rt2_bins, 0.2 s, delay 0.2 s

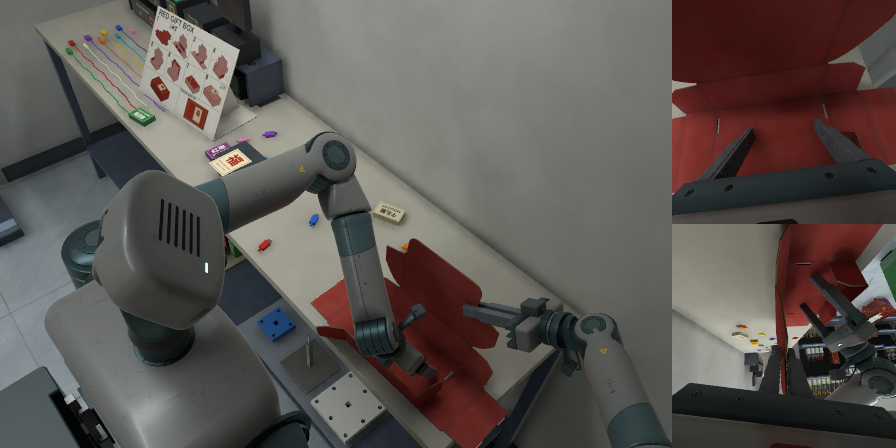R 626 -84 1025, -10 87 -49, -98 1 21, 11. L 538 -20 859, 51 0 -86, 0 -100 0, 109. Base. Camera -39 -393 1988, 46 51 -73, 74 -67 1

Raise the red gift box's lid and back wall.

0 151 127 126 128 139 129 206 128 128 128 128 128 128 36 128 128 128
